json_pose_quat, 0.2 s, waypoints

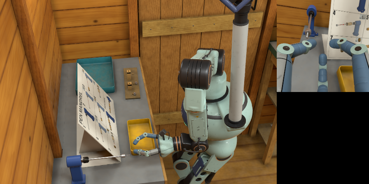R 341 274 122, 99 -8 -13, -12 -93 -36, 30, tips 0 -23 146, 20 12 146, -20 11 146. Base. Camera 408 1253 1219, -6 -77 -63, -99 11 -3
{"arm": {"position": [0.341, 0.274, 0.122], "rotation": [0.094, -0.731, 0.169, -0.654], "gripper": 0.030, "thumb": [0.000, -0.023, 0.146], "index": [0.020, 0.012, 0.146], "middle": [-0.020, 0.011, 0.146]}, "base": [0.000, 0.000, 0.000]}

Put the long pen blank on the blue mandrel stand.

{"arm": {"position": [0.346, 0.220, 0.118], "rotation": [0.070, -0.753, 0.299, -0.582], "gripper": 0.031, "index": [0.020, 0.012, 0.147]}, "base": [-0.001, 0.000, 0.000]}
